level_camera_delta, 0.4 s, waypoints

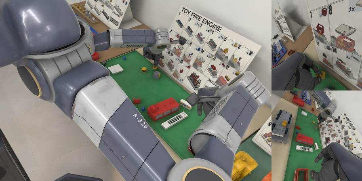R 204 557 485, 0 100 0, -14 0 99, 11, tips 15 28 124, 15 66 125, 6 43 74, -10 40 66, -21 39 60. L 97 704 943, 0 100 0, 17 0 -99, 0, tips 14 -39 123, 20 -52 126, 6 -44 68, -10 -40 60, -21 -41 54. Base. Camera 748, 1 68 73, 100 -1 0

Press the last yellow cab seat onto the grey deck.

R500500500500500500499t500501500i500500500m500500500r500500500l501500499 L481465459500537500500t505485494i500517493m500500496r500499497l500499497
